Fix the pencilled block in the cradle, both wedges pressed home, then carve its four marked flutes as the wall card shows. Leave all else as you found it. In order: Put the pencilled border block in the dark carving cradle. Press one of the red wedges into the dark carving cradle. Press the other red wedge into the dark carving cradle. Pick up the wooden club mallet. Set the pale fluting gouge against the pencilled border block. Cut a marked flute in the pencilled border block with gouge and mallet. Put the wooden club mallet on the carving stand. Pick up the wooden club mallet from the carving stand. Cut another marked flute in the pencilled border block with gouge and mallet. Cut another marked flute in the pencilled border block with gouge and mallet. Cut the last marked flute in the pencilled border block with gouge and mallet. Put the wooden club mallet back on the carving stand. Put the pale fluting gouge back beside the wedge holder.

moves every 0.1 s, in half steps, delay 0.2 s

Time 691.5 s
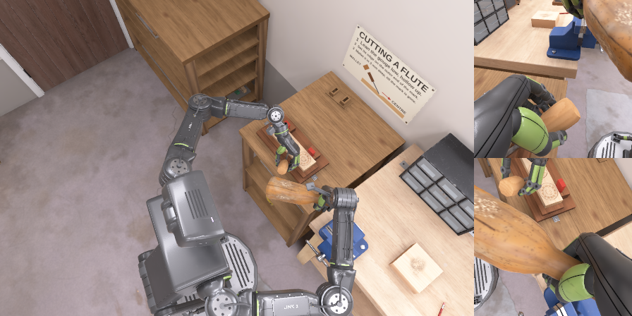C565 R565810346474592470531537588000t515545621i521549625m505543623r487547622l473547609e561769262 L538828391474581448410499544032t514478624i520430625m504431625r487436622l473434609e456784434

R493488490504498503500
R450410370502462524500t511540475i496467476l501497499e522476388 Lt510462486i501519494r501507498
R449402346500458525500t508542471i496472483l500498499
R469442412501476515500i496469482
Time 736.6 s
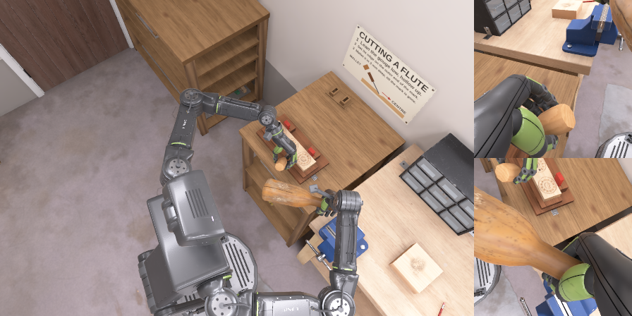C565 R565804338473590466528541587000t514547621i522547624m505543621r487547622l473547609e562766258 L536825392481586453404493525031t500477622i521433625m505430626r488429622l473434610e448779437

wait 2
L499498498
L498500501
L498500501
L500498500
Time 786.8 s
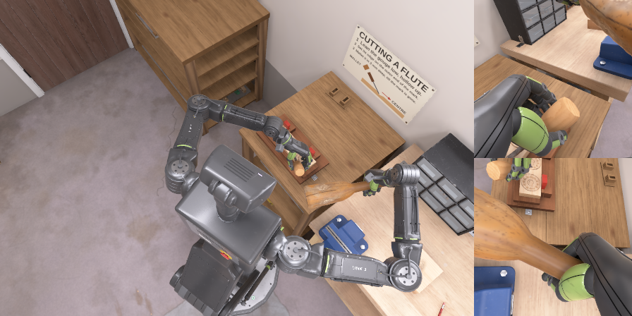C565 R610805355492591459485540590000t514548620i521545623m505543621r487547622l473547608e612768280 L553827389504590456400504500032t515478624i522430625m504431625r488435621l472433609e454784434

hold
hold
Lt506463486
hold
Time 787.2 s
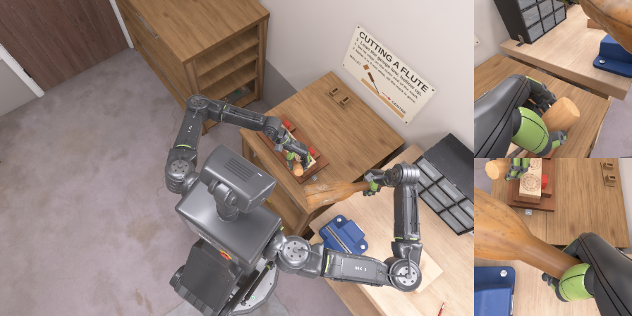C565 R610805355492591459485540590000t514548620i521544623m505543621r487547622l473547608e612768280 L553827389504590456400504500032t515478624i522430625m504431625r488435621l472433609e453784434

L497498504
hold
L496498502
hold
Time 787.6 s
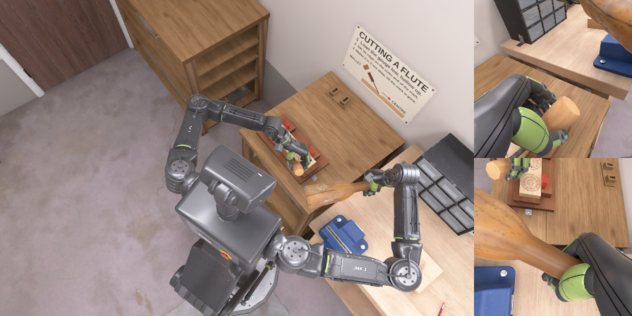C565 R610805355492591459485540590000t514548620i521544623m505543621r487547622l473547608e612768280 L553827390504590456400504500032t516477624i522429625m504431625r488436621l472433609e453784434

hold
L500494500t503464486i498521493r500503499
L503490501
L504494500
L502502499
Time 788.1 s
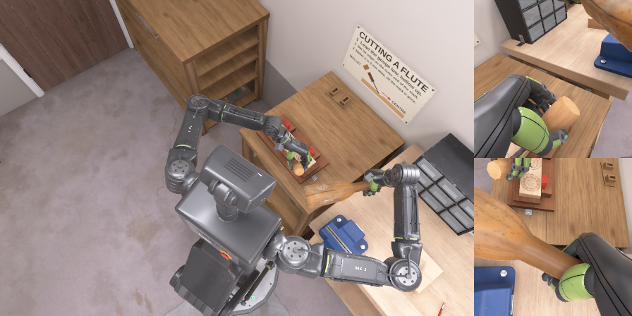C565 R610805355492591459485540590000t514548620i521544623m505543621r487547622l473547608e612768280 L553827390504590456400504500032t516477624i521429625m504431625r488436621l472433609e453784434

hold
hold
hold
L498494501t502464487
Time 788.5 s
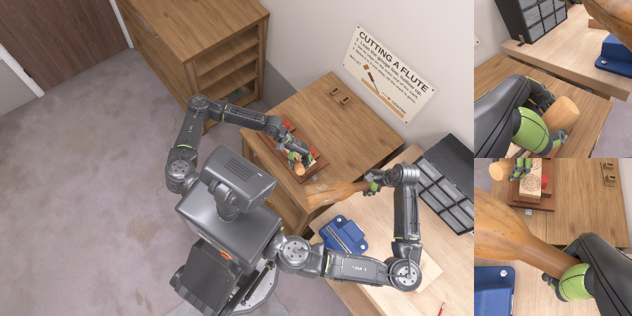C565 R610805355492591459485540590000t514548620i521544623m505543621r487547622l473547608e612768280 L554828390504590456400504500032t516477624i521429625m504431625r488436621l472433609e454785433

L501492502
L500496500
L499502498
hold
hold
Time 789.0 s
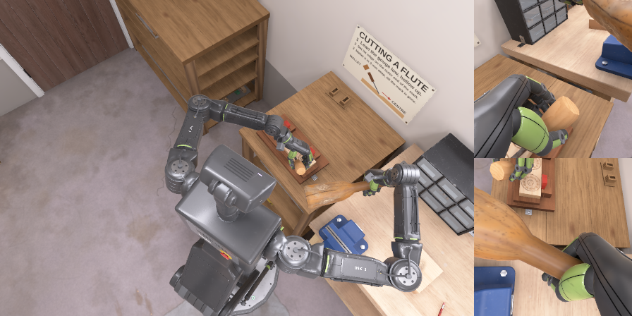C565 R610805355492591459485540590000t514548620i521544623m505543621r487547622l473547608e612768280 L554827391504590456400504500032t516477624i521429625m504431625r488436621l472433609e455784433

hold
R495522550505516497500
R493552601512532489500 L497498499t501464487
R486568626513542486500 L498500501
R485552599510536490500
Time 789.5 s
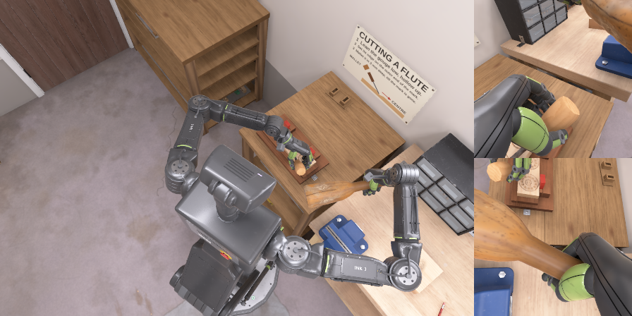C565 R610807358493592461489539592000t514548620i521544623m505543621r487547622l473547608e612769282 L555827390504590456400504500032t516477624i521429625m504431625r488436621l472433609e455785433

R499480478499492507500e500488484
R516408366490456524500i496471480 L498492483t511462486i500517495e505492502
R515412367491462521500i496470479 Le505490502
R501456438496482514500i496469478
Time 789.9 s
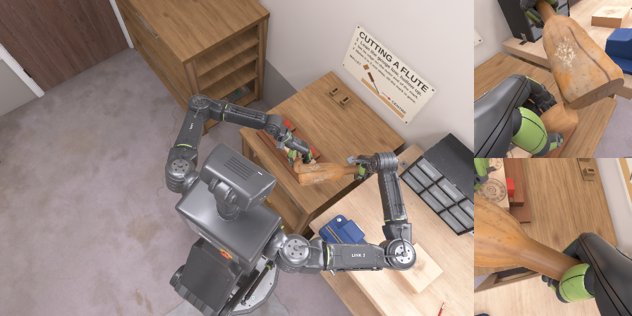C565 R608816373494593465502536593000t514548620i521544623m505543621r487547622l473548609e613771291 L554828392504590456400504500032t510478624i520431624m504431625r488433621l472433609e455785433

Lt505463486i500520494
hold
hold
hold
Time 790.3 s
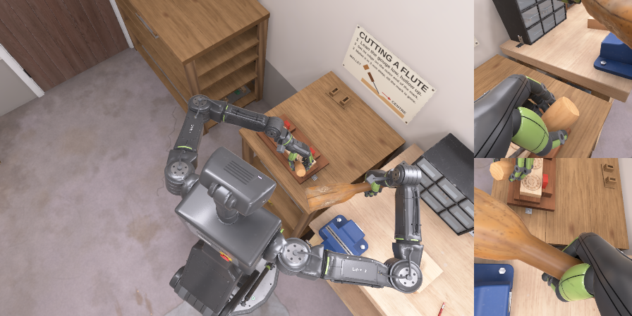C565 R611805355494591459483539590000t514548620i521544623m505543621r487547622l473547608e612767281 L555828389504590456400504500032t515477624i521429625m504431625r488435621l472433609e455784434

hold
hold
R496494497501500506500 L498496496
R496494502 L496496497
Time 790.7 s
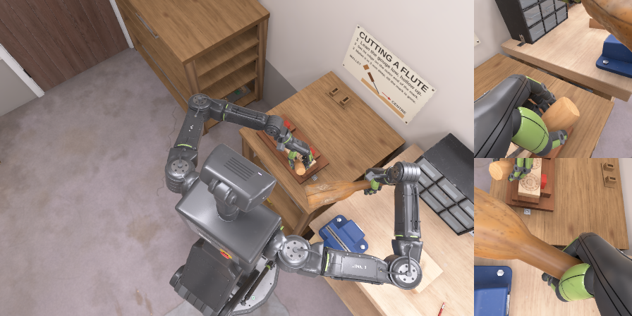C565 R611805356494591459483540590000t514548620i521545623m505543621r487547622l473547608e612767281 L555828391504590456400504500032t515477624i521429625m504431625r488435621l472433609e455784434

L496496497
hold
hold
hold
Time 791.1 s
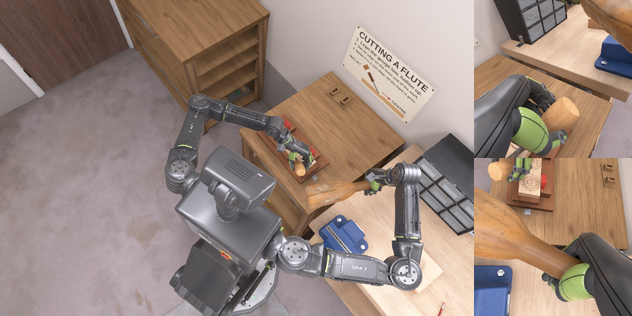C565 R611805356494591459483539590000t514548620i521545623m505543621r487547622l473547608e612767281 L555828390504590456400504500032t515477624i521429625m504431625r488435621l472433609e455784434

L495492498
L494490497
L495496498
L495504498
hold
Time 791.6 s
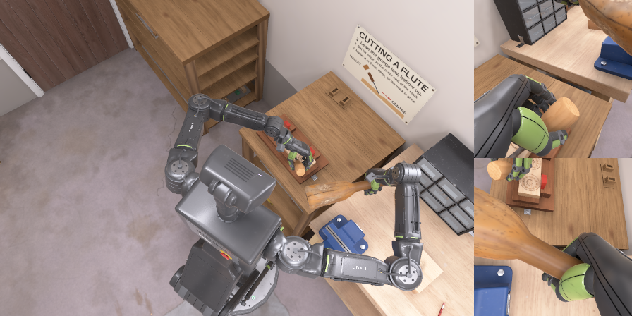C565 R611805356494591459483539590000t514548620i521544623m505543621r487547622l473547608e612767281 L554827389504590456400504500032t515477624i521429625m504431625r488435621l472433609e455783434

Lr500503500
hold
hold
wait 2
L497498504
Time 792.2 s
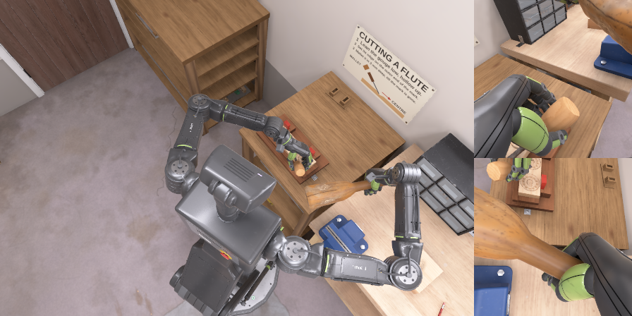C565 R611805356494591459483539590000t514548620i521544623m505543621r487547622l473547608e612767281 L554828389504590456400504500032t515477624i521429625m504431625r488435622l472433609e455784434

hold
L496498502
hold
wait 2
L496498500
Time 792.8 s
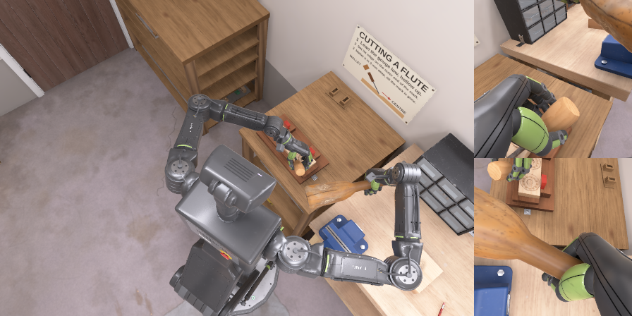C565 R611805356494591459483539590000t514548620i521544623m505543621r487547622l473547608e612767281 L554828390504590456400504500032t515477624i521429625m504431625r488435622l472433609e455784434

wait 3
R486524537505522497500 L495498498
R478556578510544490500
R477568605513550486500 L497500499
R483550591512538489500
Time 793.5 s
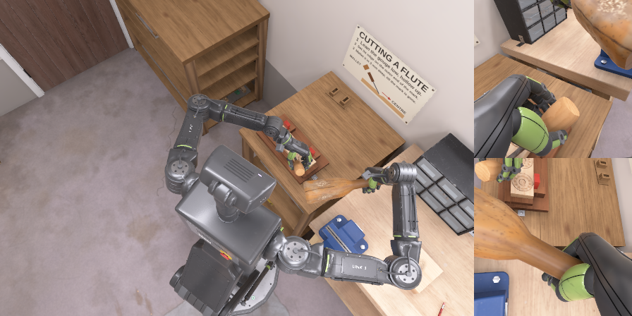C565 R610809361493592462494537593000t514548620i521545623m505543622r487547622l473547608e612768281 L554828390504590456400504500032t515477624i521429625m504431625r488435622l472433609e454784434

R498480479500494509500
R510410367489458526500i496472480 Lt509463486r500506498
R509416370492462523500i496470479
R499458439499482514500
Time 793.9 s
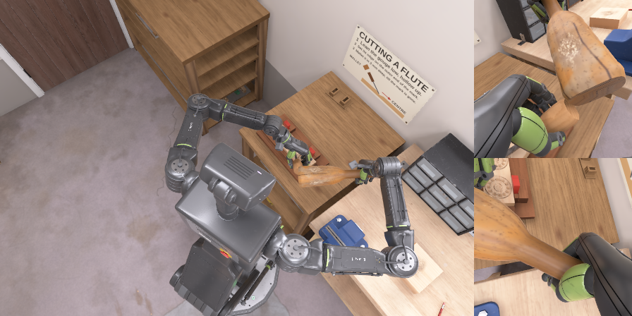C565 R609813366492593464501536593000t514548620i521545623m505543621r487547622l473548608e613771288 L554829391504589456400504500032t512478624i521430625m504431625r487434622l472433609e454784434

hold
R498494508 Lt505463487r501503499
hold
R496494497500500504500
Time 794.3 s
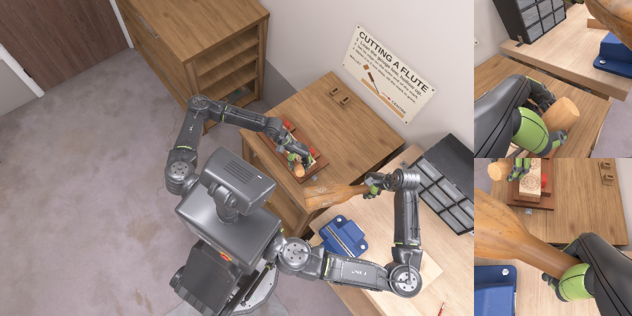C565 R609806353492592461487538591000t514548620i521545623m505543622r487547622l473547608e611768277 L554828389504590456400504500032t515477624i521429625m504431625r487435621l472433609e455784434

hold
hold
hold
R496494505
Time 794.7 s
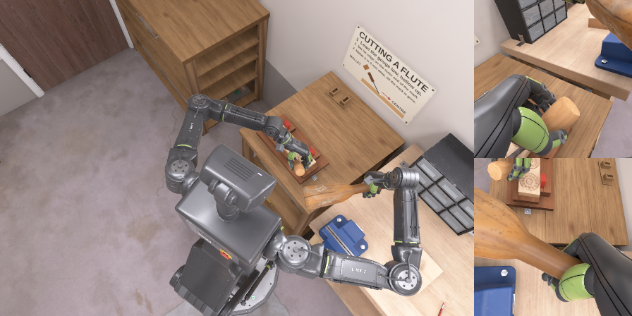C565 R609806353492592460487538591000t514548620i521545623m505543622r487547622l473547608e611768277 L554828390504590456400504500032t516477624i521429625m504431625r488435621l472433609e455784434

R497494506 L496498500
R496494505 Lt503464486m500510496r500504499
hold
hold
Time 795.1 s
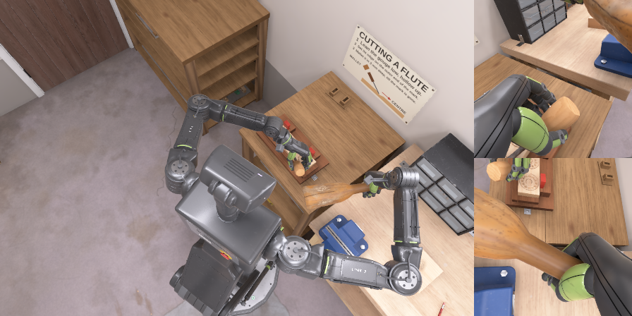C565 R610806354492591460487538591000t514548620i521545623m505543622r487547622l473547608e611768277 L554828390504590456400504500032t516477624i521429625m504431625r488435621l472433609e455784434

hold
L498490501497500499500
L500484504494498501500
L501486506494498501500
L500490504494500501500
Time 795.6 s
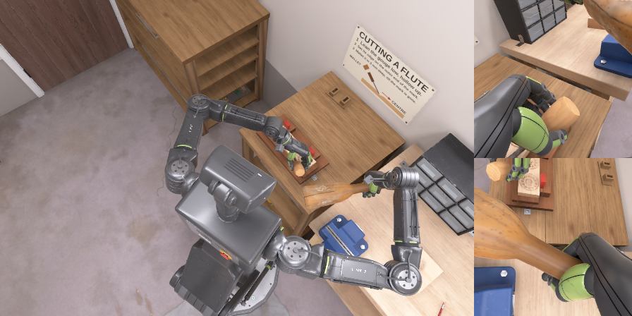C565 R609806354492592460487538591000t514548620i521545623m505543622r487547622l473547608e611768278 L554828390504589455400504500032t516477624i521429625m503431625r487436621l472433609e454784434

L498498501
L497504499
hold
hold
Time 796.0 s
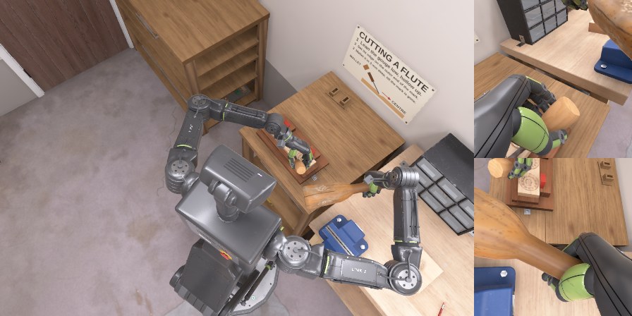C565 R609806354492592460487538591000t514548620i521545623m505543622r487547622l473547608e611768278 L554826391503587451400503499032t516477624i521429625m503431625r487436621l472433609e455784434

Lt502464487r501503499
hold
hold
hold
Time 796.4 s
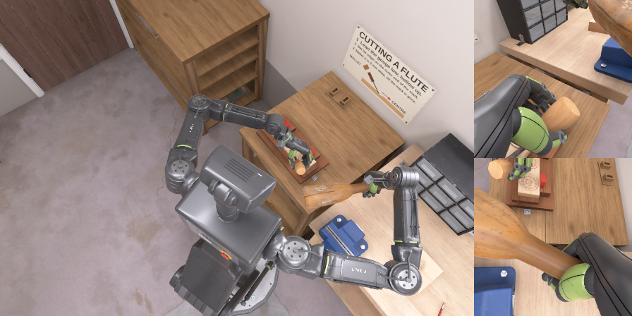C565 R609806354492592460487538591000t514548620i521545623m505543622r487547622l473547608e611768278 L554827391503587451400503499032t516477624i521429625m503431625r487436621l472433609e455785434

hold
L496498502
hold
hold
hold
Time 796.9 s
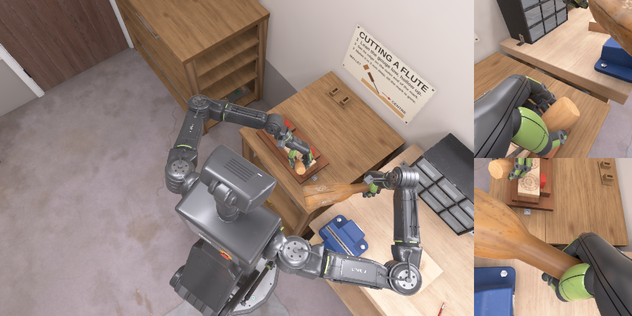C565 R609806354492592460487538591000t514548620i521545623m505543622r487547622l473547608e611768278 L554827391503587452400503499032t515477624i521429625m503431625r488435621l472433609e455785433

hold
L495498498
hold
hold
L496496497
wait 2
L496498497
L494498497
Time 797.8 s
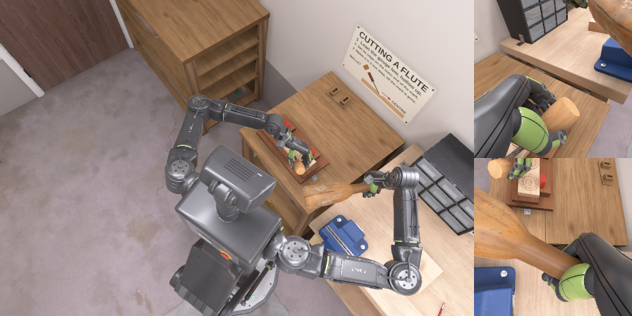C565 R609806354492592460487538591000t514548620i521545623m505543622r487547622l473547608e611768278 L554827391503587451400503499032t515477624i521429625m503431625r488435621l472433609e454785434

hold
hold
hold
R494514551501518497500
R491538601503534489500 L497498499
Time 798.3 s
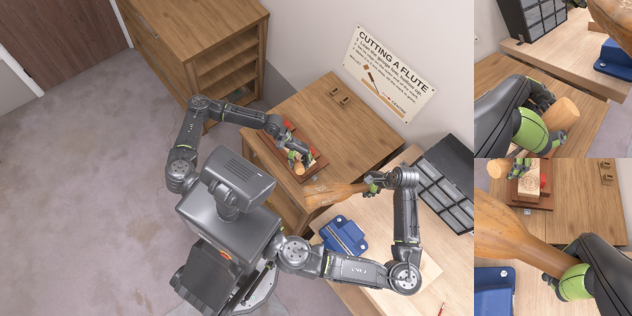C565 R609806354492592460487538591000t514548620i521545623m505543622r487547622l473547608e611768278 L554827390503587451400503499032t515477624i521429625m503431625r488435621l472433609e454785434

R485556624508544485500 L498500501
R487550598509536488500e502510567
R499478478499492510500
R513406368489458526500i496472480 L499490482499500498500t510462486i500518494m501509497
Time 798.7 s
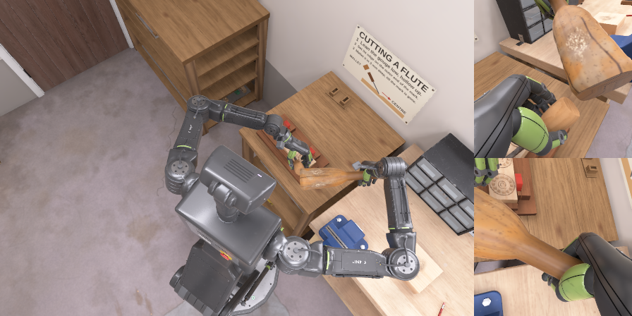C565 R608814371493593464509536593000t514548620i521544623m505543621r487547622l473547608e613771290 L554827391503588452400503499032t513478624i521429625m503431625r488435621l472433609e454785433

R511410369492462523500i496470479
R501456438499482514500
hold
Ri496469478
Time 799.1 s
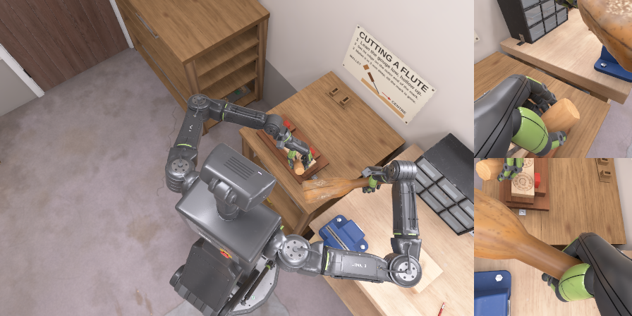C565 R610804356493591458488541591000t514548620i521544623m505543621r487547622l473547608e612767281 L554827390503588452400503499032t514478624i522430625m504431625r488435622l472433609e454785434

hold
hold
hold
hold
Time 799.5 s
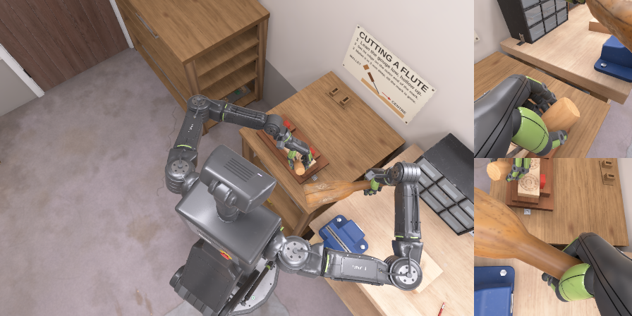C565 R610804356492590458486541590000t514548620i521545623m505543621r487547622l473547608e612767281 L554827391503587451400503499032t515478624i522429625m504431625r488435621l472433609e454785434

R495492496 L495496496
R496494497 L495498496
L496498497
R496494500
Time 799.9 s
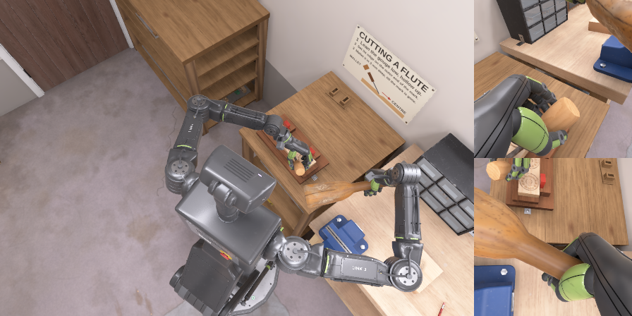C565 R610803354492590458486541590000t514548620i521544623m505543621r487547622l473547608e612767280 L554827390503588452400503499032t515478624i522429625m504431625r488435621l472433609e454785434

hold
hold
L498492501
L499488503
L499494503
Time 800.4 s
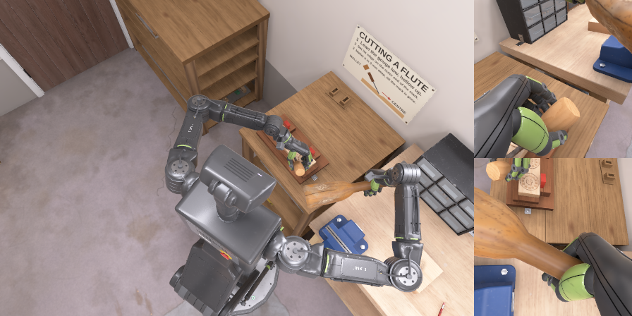C565 R610803354492590458486541590000t514548620i521544623m505543621r487547622l473547608e612767280 L554827389503587452400503499032t515478624i522429625m504431625r488435621l472433609e454785434

L498504501
hold
hold
hold
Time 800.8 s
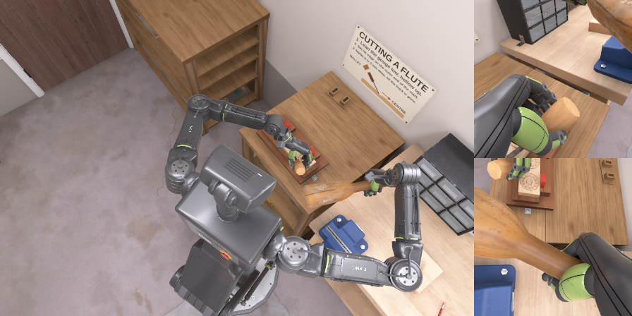C565 R610803354492590458486541590000t514548620i521544623m505543621r487547622l473547608e612767280 L554827390503587452400503499032t515478624i522429625m504431625r488435621l472433609e454785434

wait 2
L497498504
hold
L496498502
hold
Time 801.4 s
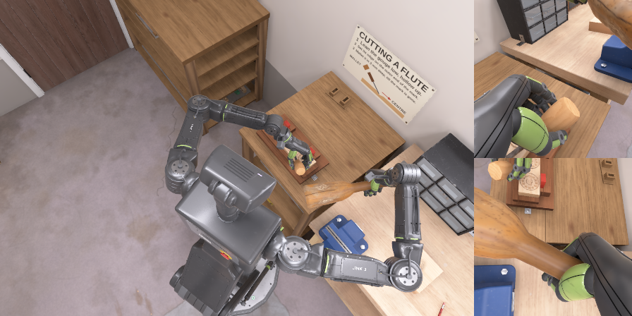C565 R610803354492590458486541590000t514548620i521544623m505543621r487547622l473547608e612767280 L554827390503587452400503499032t515477624i522429625m504431625r488435621l472433609e455785433

hold
L495494498t505463486i498521493r500505499
L493490499
L495494498
L495502498r500502499
hold
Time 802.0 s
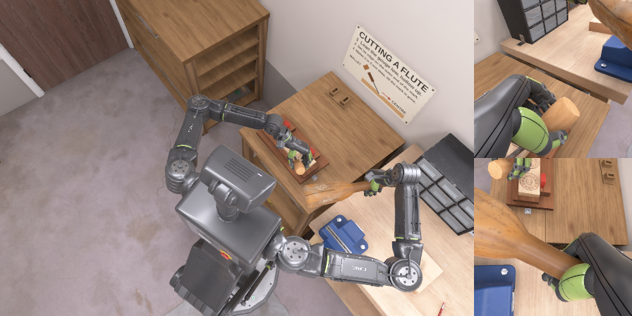C565 R610803354492590458486541590000t514548620i521544623m505543621r487547622l473547608e612767280 L554827391503587452400503499032t515478624i521429625m504431625r487436622l472433609e454785434

L497500499
Lr500504499
hold
hold
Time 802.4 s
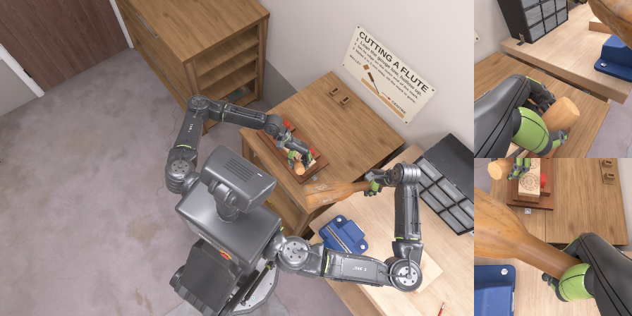C565 R610803354492590458486541590000t514548620i521544623m505543621r487547622l473547608e612767280 L554827390503587452400503499032t516477624i521429625m504431625r487436621l472433609e454785434

L497492499r501502499
L499490498
L498494496
L496502497r500504499
L497504499
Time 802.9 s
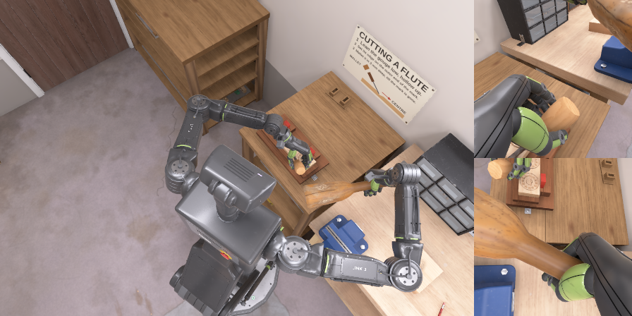C565 R610803354492590458486541590000t514548620i521544623m505543621r487547622l473547608e612767280 L554826390503587452400503499032t516477624i521429625m504431625r488435621l472433609e454785434

hold
hold
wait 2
L500496500
Lt503463486r501503499
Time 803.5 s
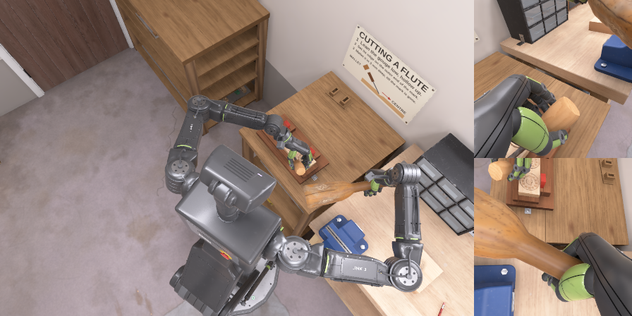C565 R610803354492590458486541590000t514548620i521544623m505543621r487547622l473547608e612767280 L554827390503587452400503499032t516477624i521429625m504431625r487436621l472433609e454785433

hold
hold
R496522556504514498500
R497552613508528489500 L496500497
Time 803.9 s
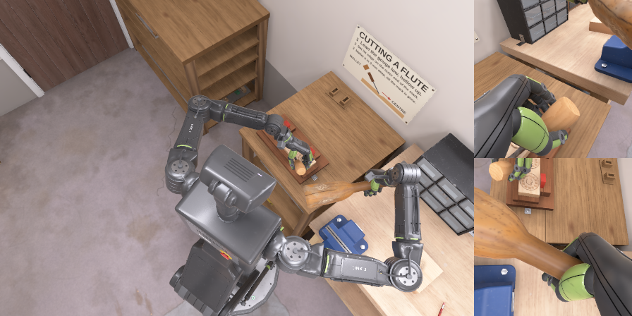C565 R610803354492590458486541590000t514548620i521544623m505543621r487547622l473547608e612767280 L555827390503587452400503499032t516477624i521429625m504431625r488436621l472433609e455785433

R490568633512538484500
R486554601512534489500
R499480480500494509500
R517406371489458526500t511535478i496472480 Lt509462486i500518494m501508498
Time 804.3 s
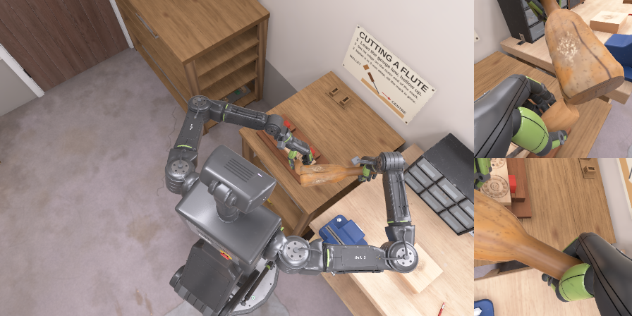C565 R609815375495593464507537593000t514547620i521543623m505543621r487547622l472548608e613770292 L554828391503588452400503498032t513478624i521430625m504431624r488435621l472433609e455785433

R516412373491462521500i496470479
R504456439496480514500
Re500492500
Lt504464486i499521494m500509497r500505499
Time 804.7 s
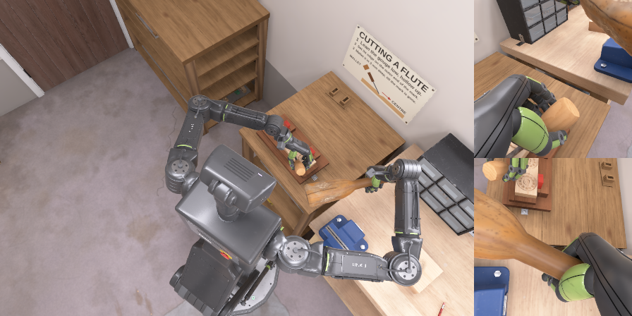C565 R612803357494591458483541590000t514548620i521545623m505543621r487547622l473547608e612768284 L555827389503588452400503499032t515477624i521429625m504431625r488435621l472433609e455785433

R495494507
hold
R496492493501502506500
Lr500503499
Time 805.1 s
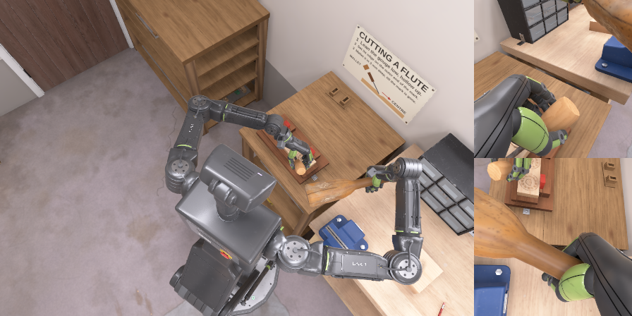C565 R612803358494590457483542589000t514548620i521545623m505543621r487547622l473547608e612767284 L555828391503587451400503499032t515477624i521429625m504431625r487435622l472433609e455785433

L497496495
hold
L496498497
hold
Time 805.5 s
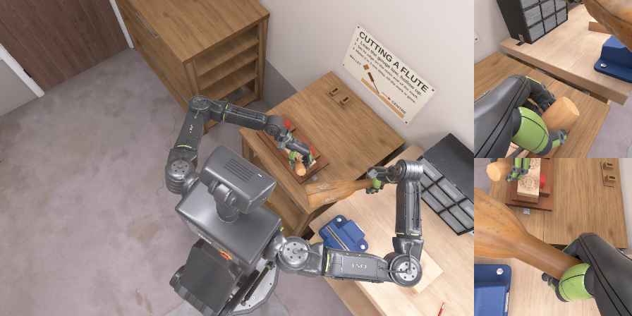C565 R612803357494590457483541590000t514548620i521545623m505543621r487547622l473547608e612767283 L555827390503588452400503499032t515477624i521429625m504431625r487435622l472433609e455785433

hold
hold
L495492498
L493488499
L496494500
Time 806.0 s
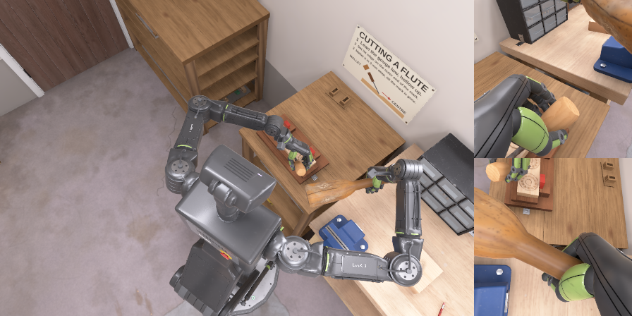C565 R612803357494590457483541590000t514548620i521545623m505543621r487547622l473547608e612767284 L555827389503588452400503499032t515477624i521429625m504431625r487435622l472433609e455785433

L496502500
L497504499
hold
hold
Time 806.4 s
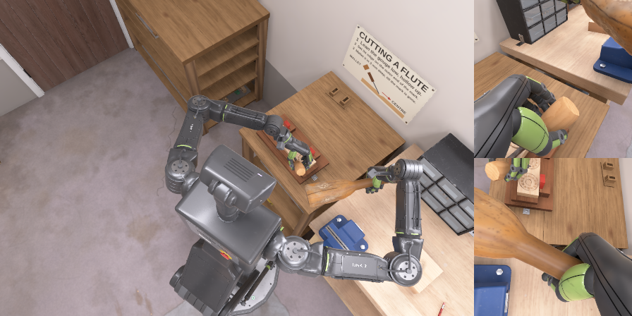C565 R612803357494590457483541590000t514548620i521545623m505543621r487547622l473547608e612767284 L554827390503587452400503499032t515477624i521429625m504431625r487435622l472433609e455785433

hold
Lr501504498
L496498500
L495498503
L496498505
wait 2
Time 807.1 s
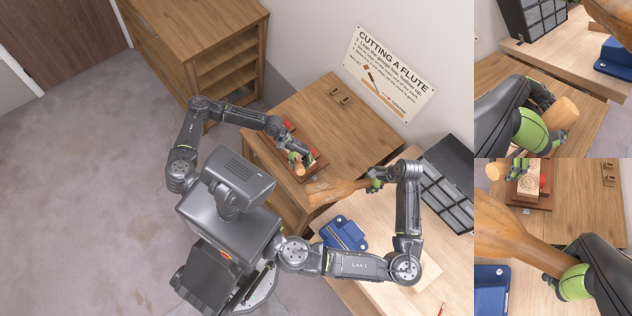C565 R612803357494590457483541590000t514548620i521545623m505543621r487547622l473547608e612767284 L554827390503587452400503499032t515477624i521429625m504431625r488435621l472433609e454785433

R491526543506518499500 L496498497t502464487
R487558589513536491500
R481572612515544485500 L497500499
R481552592512536489500
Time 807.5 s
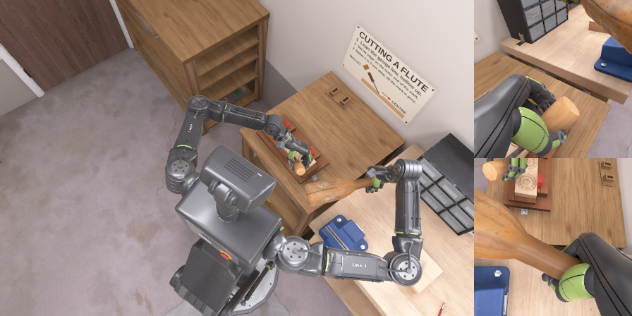C565 R612805360493591459488540591000t514548620i521544623m505543621r487547622l473547608e612768285 L554827390503588452400503499032t515477624i521429625m504431625r488435621l472433609e454785433

R498478476499494510500
R517410371489458526500i496472480e499466423 Lt510462486i500518495
R517414375491462521500i496470479e496470429
R504458441498482513500
